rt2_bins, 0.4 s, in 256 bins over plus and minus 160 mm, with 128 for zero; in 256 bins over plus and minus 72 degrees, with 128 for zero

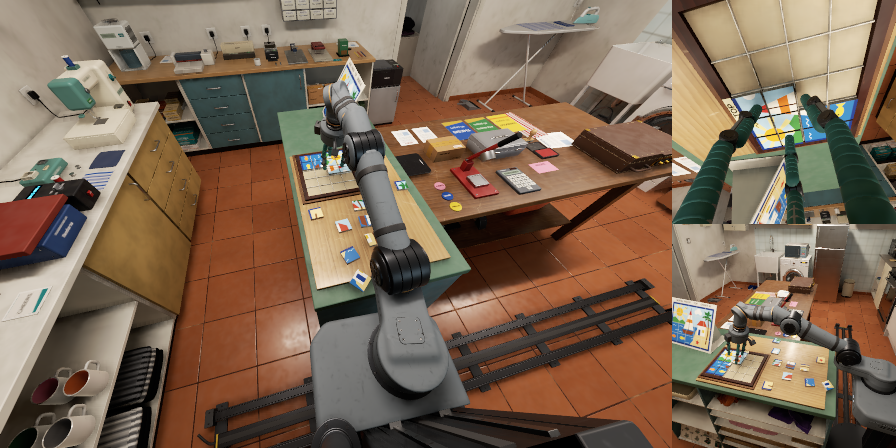R 788 33 63, 27 2 -96, -54 83 -13, 70. Base. Head -10 52. Camera 14 156 647, 60 -11 -79, -18 -98 0

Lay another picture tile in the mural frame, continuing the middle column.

0 75 115 138 128 130 127 116 128 128 128 128 128
